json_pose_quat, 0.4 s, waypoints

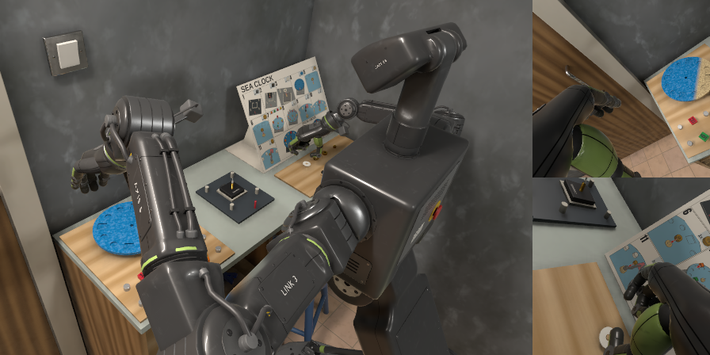R 424 -372 54, 4 3 -100, 80 60 5, 23, tips 17 21 106, 17 74 108, 6 44 74, -10 40 66, -22 39 59. L 333 384 383, 0 0 -100, -100 0 0, 96, tips 15 12 123, 21 -106 124, 4 -106 125, -13 -107 122, -28 -104 102. Base. Camera -164 679 864, 45 -65 -61, -77 -63 9
{"right": {"position": [0.424, -0.372, 0.054], "rotation": [0.010, 0.446, 0.895, 0.025], "gripper": 0.023, "thumb": [0.017, 0.021, 0.106], "index": [0.017, 0.074, 0.108], "middle": [0.006, 0.044, 0.074], "ring": [-0.010, 0.040, 0.066], "little": [-0.022, 0.039, 0.059]}, "left": {"position": [0.333, 0.384, 0.383], "rotation": [0.001, 0.707, -0.707, 0.000], "gripper": 0.096, "thumb": [0.015, 0.012, 0.123], "index": [0.021, -0.106, 0.124], "middle": [0.004, -0.106, 0.125], "ring": [-0.013, -0.107, 0.122], "little": [-0.028, -0.104, 0.102]}, "base": [0.000, 0.000, 0.000]}

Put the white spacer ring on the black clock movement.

{"right": {"position": [0.418, -0.395, 0.025], "rotation": [0.009, 0.446, 0.895, 0.023], "gripper": 0.024, "thumb": [0.017, 0.020, 0.106], "index": [0.016, 0.074, 0.108], "little": [-0.021, 0.039, 0.059]}, "left": {"position": [0.333, 0.385, 0.382]}}
